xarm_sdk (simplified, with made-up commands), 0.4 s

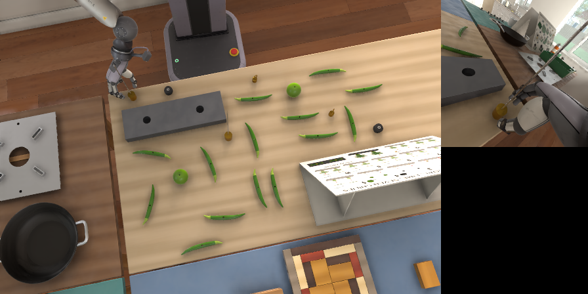R 517 -270 42, 24 16 -96, 54 -84 0, 39, tips 13 12 105, 20 63 105, 5 64 105, -8 33 55. Base. Camera 1098 -17 1109, -31 1 -95, 15 99 -3
arm.set_servo_cartesian([517.0, -269.7, 41.8, -179.9, -16.7, 32.8])
arm.set_gripper_position(407)
arm.move_thumb(12.9, 12.4, 104.7)
arm.move_index(20.0, 63.5, 105.4)
arm.move_middle(5.1, 63.6, 105.4)
arm.move_ring(-8.5, 33.4, 55.3)
base.move(0.0, 0.0, 0.0)

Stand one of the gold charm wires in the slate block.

arm.set_servo_cartesian([526.5, -263.5, 25.2, -179.9, -17.0, 32.8])
arm.set_gripper_position(252)
arm.move_thumb(12.9, 19.7, 104.7)
arm.move_index(20.0, 55.3, 105.4)
arm.move_middle(5.1, 55.4, 105.4)
arm.move_ring(-8.5, 33.4, 55.2)
